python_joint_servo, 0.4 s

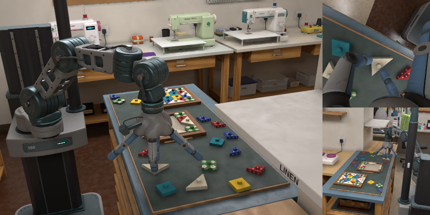R joints -21 -18 39 61 -1 80 -121, 585 367 43, 0 0 -100, -95 32 0, 31, tips 0 -25 158, 124 0 138, 0 25 157, -124 0 138. Torso joints 499. Base. Camera 1373 183 547, -89 23 -39, 27 96 -4
arm.servo_j([-0.370, -0.319, 0.684, 1.069, -0.010, 1.392, -2.114])
arm.gripper.move(0.031)
arm.move_thumb(0.000, -0.025, 0.158)
arm.move_index(0.124, 0.000, 0.138)
arm.move_middle(0.000, 0.025, 0.157)
arm.move_ring(-0.124, 0.000, 0.138)
torso.move(0.499)
base.move(0.000, 0.000, 0.000)

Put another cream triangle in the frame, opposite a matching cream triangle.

arm.servo_j([-0.365, -0.327, 0.683, 1.092, -0.008, 1.369, -2.112])
arm.gripper.move(0.022)
arm.move_thumb(0.000, -0.020, 0.158)
arm.move_middle(0.000, 0.021, 0.157)
arm.move_ring(-0.125, 0.000, 0.138)
